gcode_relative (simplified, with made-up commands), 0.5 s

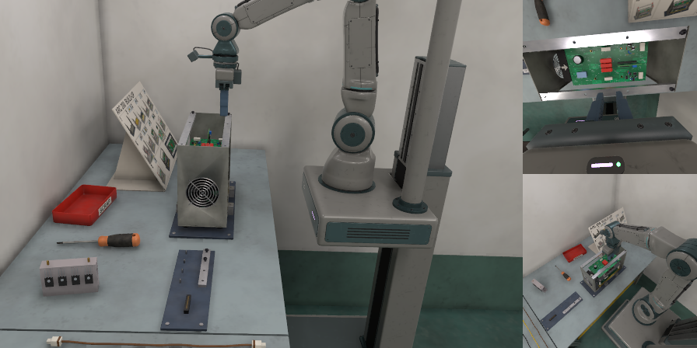R 421 -46 300, 0 0 -100, 0 -100 0, 22. Base. Camera 388 1250 639, -6 -92 -38, -100 4 6

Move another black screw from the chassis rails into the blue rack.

G91 G1 X-7.6 Y-83.8 Z2.0
